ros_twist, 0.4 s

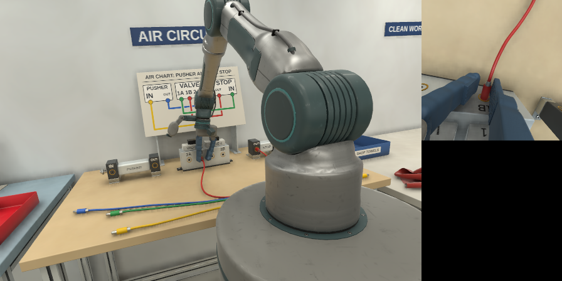R 630 198 915, -4 15 -99, -21 97 16, 23. Base. Camera -332 178 1230, 97 -3 -24, -5 -100 -8

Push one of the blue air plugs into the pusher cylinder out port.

twist: {linear: {x: -0.066, y: 0.089, z: 0.115}, angular: {x: 0.05, y: 0.00, z: 0.26}}
gripper: {position: 0.023}
cmd_vel: {linear: {x: 0.000, y: 0.000}, angular: {z: 0.000}}
